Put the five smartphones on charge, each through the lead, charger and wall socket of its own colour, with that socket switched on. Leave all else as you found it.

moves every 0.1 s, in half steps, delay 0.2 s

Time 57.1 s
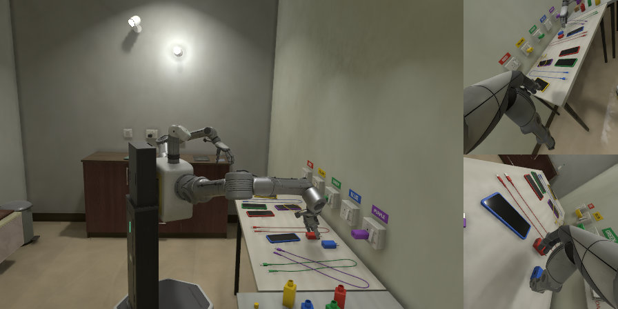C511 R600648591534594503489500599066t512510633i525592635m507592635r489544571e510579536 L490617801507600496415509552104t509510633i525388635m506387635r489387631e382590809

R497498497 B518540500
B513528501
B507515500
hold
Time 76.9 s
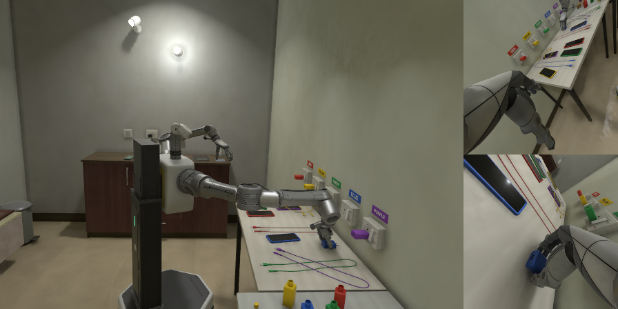C511 R619663590534594504490500599045t513519634i525581636m507579636r489543571e523601561 L488617821507600496415509552104t509510633i525388635m506387635r489387631e381590829

Ri500492499
Ri500491499
Ri500495499
Rt501518497i499491498m500492498r500500499
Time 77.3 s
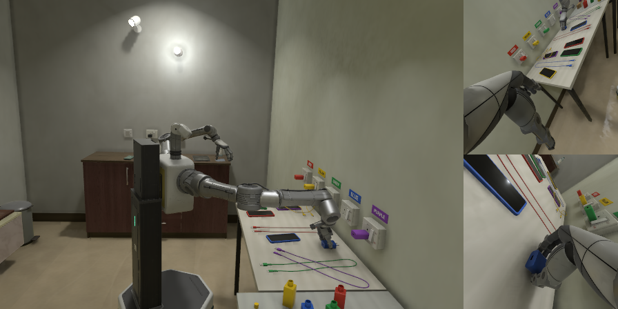C511 R619663590534594504490500599043t513518634i526577636m507579636r489543571e523601561 L488617821507600496415509552104t509510633i525388635m506387635r489387631e381590829

Rt503535490i498484495m499484494r500500497
Rt505545483i497476492m499479491
Rt504543484m499480492r500500497
Rt504543484i498474492m499479492r500500497
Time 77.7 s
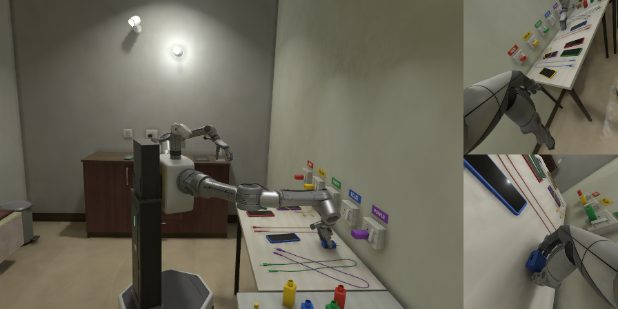C511 R619663590534594504490500599038t514522634i525576635m507576635r489543569e523601561 L488617821507600496415509552104t509510633i525388635m506387635r489387631e381590829

Rt504543484r500500497
Rt504543484r500501497
R497504497t504543483i497475492r500501497
R497500497t504543483r500501497
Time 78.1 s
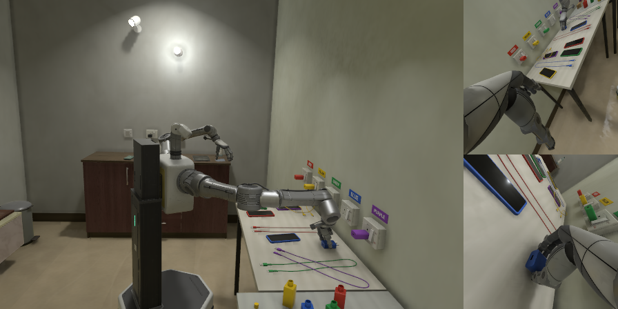C511 R619663590534594504490500599038t514522634i526576635m507576635r489544565e523601561 L488617821507600496415509552104t509510633i525388635m506387635r489387631e381590829

R497480497t504543483r500501497
R497454500t504543483
R501416513t503537488i497479494m499483494r500501498
R503390527t502531491i498482495m500485495r500501499
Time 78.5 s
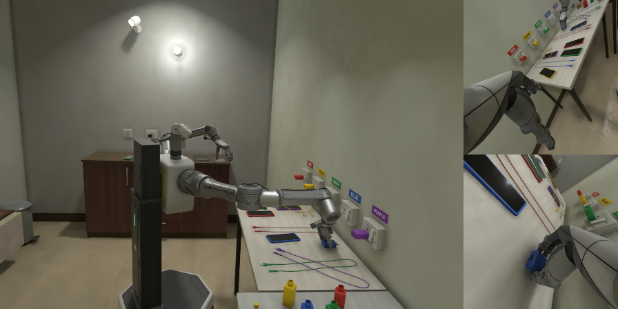C511 R619659589533594503490500599037t514522634i526576635m507576635r489545561e523599561 L488617821507600496415508552104t509510633i525388635m506387635r489387631e381590829

R502384538500502500500t503535488i497479494m499483494r500502499
R502394538t503540486i497477493m499481493r500501500
R503416530500502500500t504543483i497475492m499479492
R502442520t504543484
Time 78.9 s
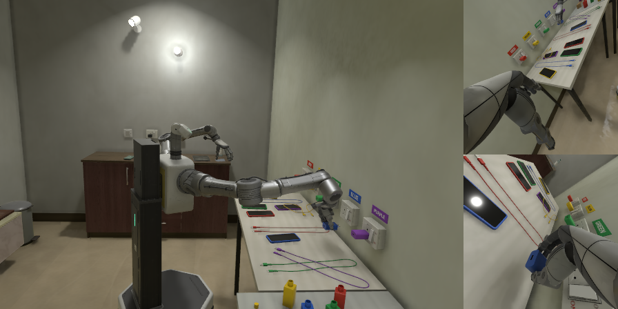C511 R620636596533594503491500600038t514522634i525576636m507576635r489547560e524594562 L488617821507600496415508552104t509510633i525388635m506387635r489387631e381590829

R499468511t504543484
Rt504543483
R497498500t504543483
Rt504543483
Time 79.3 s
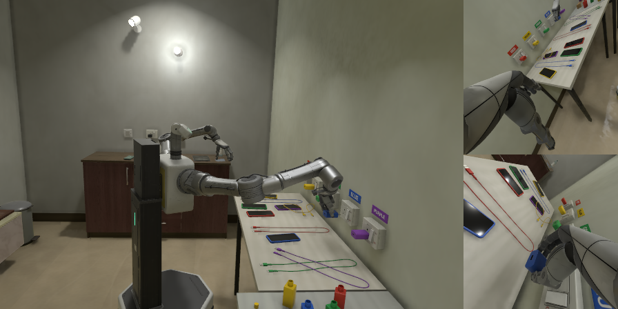C511 R621628599533594502491501600037t514522634i527576635m508576635r489547560e525593564 L488617821507600496415508552104t509510633i525388635m506387635r489387631e381590829

Rt504543483
R506498500501504499500t504543483
R513500499503506500500t504543483e512502511
R517500501t504543483
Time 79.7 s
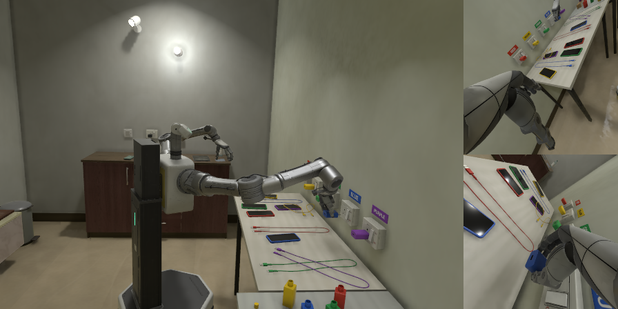C511 R621628599534594503492500600037t514522634i527576636m508576635r489547560e525593564 L488617821507600496415509552104t509510633i525388635m506387635r489387631e381590829

R515498502t504543483
R513498502t504543483
R511496501t504543483
R511496501t504543483
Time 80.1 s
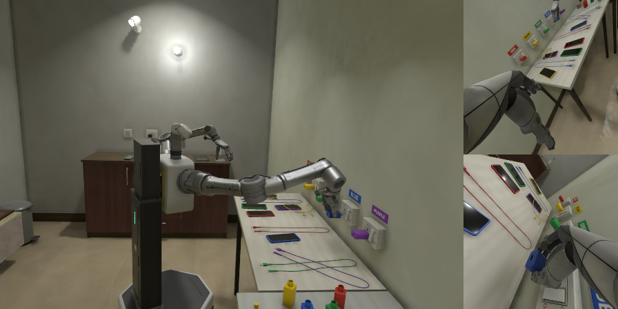C511 R625629599533594503494499600037t514522634i527576636m508576635r489547560e529594567 L488617821507600496415508552104t509510633i525388635m506387635r489387631e381590829

R513498502t504543483
R514500501t504543483
R517498501t504543483
R518502502t504543483
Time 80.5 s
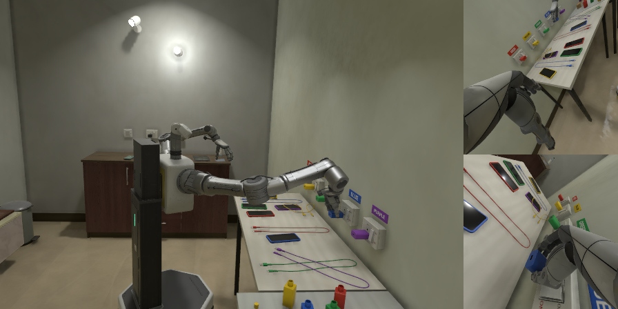C511 R628628599533594503494499600037t514523634i527576636m508576635r489547560e532595570 L488617821508600496415509552104t509510633i525388635m506387635r489387631e381590829

R518502502t504543483
R518502502500500497500t504543483
R520504501t505543483
R521504502t505543483
